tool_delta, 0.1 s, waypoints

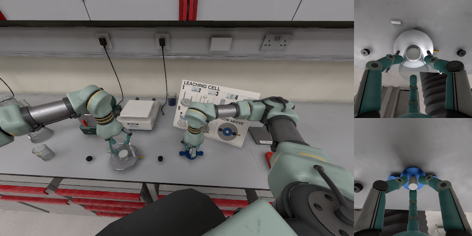R 75 512 352, 0 100 0, 87 0 -49, 28, tips 0 -22 147, 19 11 147, -19 11 147. L -264 438 329, 0 100 0, 86 0 51, 53, tips 0 36 146, 30 -16 146, -30 -16 146. Base. Head -24 40. Camera 551, 0 65 76, 100 0 0

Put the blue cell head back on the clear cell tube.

R501500502500500500490t500505500i495497500m505497500 L499500514500500499486t499487496i488507496m513511495 B500500501 E502500
